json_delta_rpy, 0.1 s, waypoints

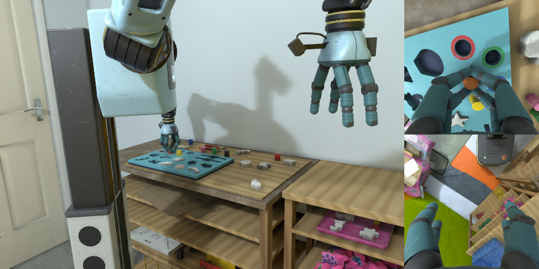R 412 -292 361, 0 0 -100, 0 100 0, 112, tips 19 -66 131, 19 66 131, -19 66 131, -19 -66 131. L 43 682 45, 0 0 -100, 82 57 0, 0, tips 19 5 131, 19 -7 131, -19 -7 131, -19 5 130. Base. Camera 153 -816 452, 3 97 -22, 100 -4 -4

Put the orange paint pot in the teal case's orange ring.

{"right": {"position": {"x": -0.3, "y": 0.0, "z": 0.4}, "rotation": {"roll": 0.1, "pitch": 0.1, "yaw": 0.0}, "index": {"index_x": 0.0, "index_y": -0.1, "index_z": 0.0}, "middle": {"middle_x": 0.0, "middle_y": -0.1, "middle_z": 0.0}, "ring": {"ring_x": 0.0, "ring_y": 0.1, "ring_z": 0.0}}, "left": {"position": {"x": 0.4, "y": 1.0, "z": 0.6}, "rotation": {"roll": 0.2, "pitch": 0.5, "yaw": -0.1}, "grip": 0.07, "thumb": {"thumb_x": 0.0, "thumb_y": 10.0, "thumb_z": 0.0}, "index": {"index_x": 0.0, "index_y": -8.0, "index_z": 0.0}, "middle": {"middle_x": 0.0, "middle_y": -8.0, "middle_z": 0.0}, "ring": {"ring_x": 0.0, "ring_y": 10.0, "ring_z": 0.0}}, "base": {"forward": -0.1, "left": -0.2, "turn_left": 0.0}}
